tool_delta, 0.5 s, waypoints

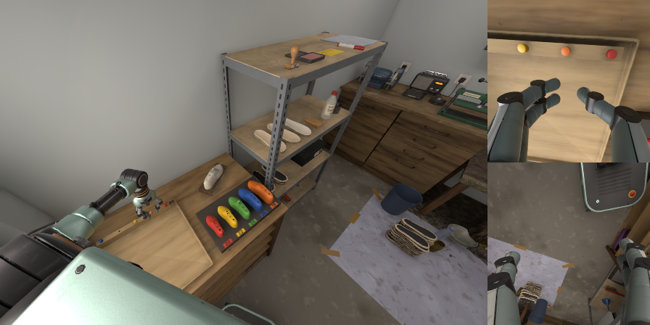R 309 743 -57, 10 99 -3, -87 10 48, 126, tips 0 -75 146, 12 74 147, -12 74 147. L -435 750 404, -7 100 -6, 77 9 63, 21, tips 0 20 145, 12 -19 146, -12 -19 147. Base. Camera 1680, 0 72 70, 100 0 0

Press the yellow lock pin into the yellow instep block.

R500500500i500500500m500500500 L547417523500500500501t500499500i500500500m500499500 B500500500
